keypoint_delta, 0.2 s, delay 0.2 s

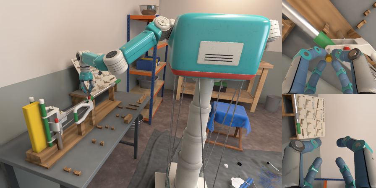R 285 151 1208, -99 2 12, 7 -70 71, 42, tips 0 -28 123, 28 0 123, 0 28 123, -28 0 123. L -323 377 961, 1 100 2, 95 0 -32, 19, tips 0 16 123, 16 0 123, 0 -16 123, -16 0 123. Base. Camera 584, 2 37 93, 100 -4 0

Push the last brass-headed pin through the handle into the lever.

R500500500499503496500497503t500500499i500500500m500500500r500500500 L500494502500500497500500497t500499500i500500499m500500500 B500500500
